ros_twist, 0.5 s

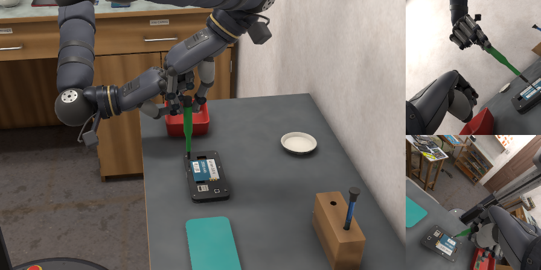R 429 -90 1026, -3 4 -100, -96 -27 2, 1, tips 15 37 124, 16 61 125, 7 45 63, -10 43 56, -22 42 51. L 419 22 961, 83 26 -49, -51 2 -86, 0, tips 21 -44 81, 17 -48 124, 6 -44 74, -10 -40 66, -23 -38 60. Base. Camera 509 -868 1489, -6 83 -56, 100 7 -1

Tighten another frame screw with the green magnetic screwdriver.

right_twist: {linear: {x: 0.000, y: 0.001, z: -0.003}, angular: {x: 0.00, y: 0.00, z: 0.04}}
right_gripper: {position: 0.000}
right_thumb: {thumb_x: 0.000, thumb_y: 0.000, thumb_z: 0.000}
right_index: {index_x: 0.000, index_y: 0.000, index_z: 0.000}
right_middle: {middle_x: 0.000, middle_y: 0.000, middle_z: 0.000}
right_ring: {ring_x: 0.000, ring_y: 0.000, ring_z: 0.000}
right_little: {little_x: 0.000, little_y: 0.000, little_z: 0.000}
left_twist: {linear: {x: 0.000, y: 0.000, z: 0.000}, angular: {x: 0.00, y: 0.00, z: 0.00}}
left_gripper: {position: 0.000}
left_thumb: {thumb_x: 0.000, thumb_y: 0.000, thumb_z: 0.000}
left_index: {index_x: 0.000, index_y: 0.000, index_z: 0.000}
left_middle: {middle_x: 0.000, middle_y: 0.000, middle_z: 0.000}
left_ring: {ring_x: 0.000, ring_y: 0.000, ring_z: 0.000}
left_little: {little_x: 0.000, little_y: 0.000, little_z: 0.000}
cmd_vel: {linear: {x: 0.000, y: 0.000}, angular: {z: 0.000}}
